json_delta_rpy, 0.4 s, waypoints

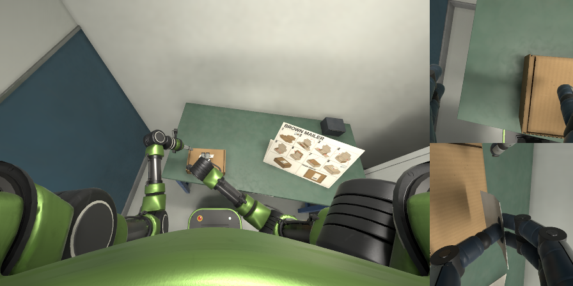R 421 54 203, 79 -2 -62, 62 -1 79, 0, tips 0 -6 143, 12 5 146, -12 5 145. L 495 219 162, 32 7 -95, -6 -99 -10, 126, tips 0 75 145, 12 -74 147, -12 -74 147. Base. Head 0 62. Camera 91 10 981, 47 0 -88, 0 -100 1

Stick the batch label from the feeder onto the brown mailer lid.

{"right": {"position": {"x": 3.6, "y": -4.4, "z": -1.3}, "rotation": {"roll": 0.3, "pitch": 0.3, "yaw": 0.0}, "thumb": {"thumb_x": 0.0, "thumb_y": 21.2, "thumb_z": -12.1}, "index": {"index_x": 0.0, "index_y": -24.9, "index_z": -15.0}, "middle": {"middle_x": 0.0, "middle_y": -23.8, "middle_z": -14.8}}, "left": {"position": {"x": 3.5, "y": -4.2, "z": -0.9}, "rotation": {"roll": 0.3, "pitch": 0.3, "yaw": 0.0}, "thumb": {"thumb_x": 0.0, "thumb_y": 0.3, "thumb_z": 0.3}, "index": {"index_x": 0.0, "index_y": 0.8, "index_z": 0.1}, "middle": {"middle_x": 0.0, "middle_y": 0.4, "middle_z": 0.1}}, "base": {"forward": 0.9, "left": -1.4, "turn_left": 0.0}}
